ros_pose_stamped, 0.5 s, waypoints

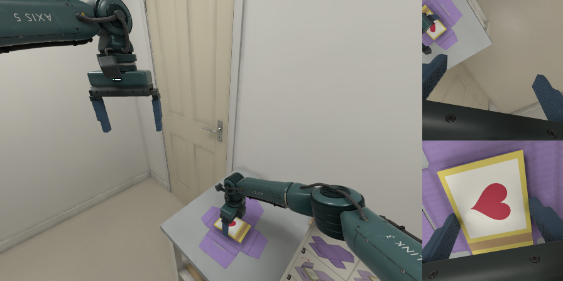R 570 -118 26, -1 -1 -100, 75 -66 0, 87. L 502 157 482, 0 0 -100, 0 100 0, 110. Base. Camera 121 -6 629, 89 -5 -45, -6 -100 0
right_pose: {position: {x: 0.5697, y: -0.1177, z: 0.0263}, orientation: {x: 0.912, y: 0.411, z: -0.006, w: 0.003}}
right_gripper: {position: 0.0872}
left_pose: {position: {x: 0.5021, y: 0.1566, z: 0.4822}, orientation: {x: 0.000, y: 1.000, z: 0.000, w: 0.000}}
left_gripper: {position: 0.1100}
base: {forward: 0.0000, left: 0.0000, turn_left: 0.000}

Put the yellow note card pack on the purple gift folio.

right_pose: {position: {x: 0.5688, y: -0.1184, z: 0.0164}, orientation: {x: 0.912, y: 0.411, z: -0.006, w: 0.003}}
right_gripper: {position: 0.0819}
left_pose: {position: {x: 0.5022, y: 0.1566, z: 0.4821}, orientation: {x: 0.000, y: 1.000, z: 0.000, w: 0.000}}
